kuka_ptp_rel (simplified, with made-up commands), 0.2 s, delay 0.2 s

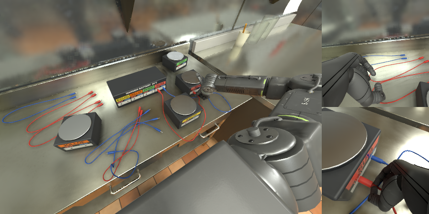R joints 39 87 -64 106 52 -58 137, 446 -492 23, 41 30 -86, -3 -94 -35, 0, tips 15 32 90, 16 45 91, 6 38 53, -8 34 48, -18 35 43. L joints 112 80 -116 103 85 -37 57, 562 359 208, 20 -51 -84, -94 -34 -2, 10, tips 15 -24 90, 14 -55 92, 5 -36 62, -8 -34 55, -18 -33 50. Torso joints 789. Base. Head -30 51. Camera 119 -39 553, 54 -32 -78, -51 -86 0

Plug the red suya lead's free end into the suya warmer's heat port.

R: PTP_REL {A1 0.02, A2 -0.17, A3 0.02, A4 -0.23, A5 0.01, A6 0.00, A7 -0.11}
R: GRIP(9.1)
R: SET_thumb({thumb_x -0.4, thumb_y -10.7, thumb_z 3.1})
R: SET_index({index_x -1.6, index_y 11.2, index_z 2.4})
R: SET_middle({middle_x 0.0, middle_y -0.1, middle_z 2.4})
R: SET_ring({ring_x 0.0, ring_y -0.3, ring_z 4.9})
R: SET_little({little_x 0.4, little_y -1.0, little_z 3.5})
L: PTP_REL {A1 0.00, A2 -0.05, A3 0.00, A4 -0.01, A5 -0.04, A6 -0.01, A7 0.06}
L: GRIP(9.6)
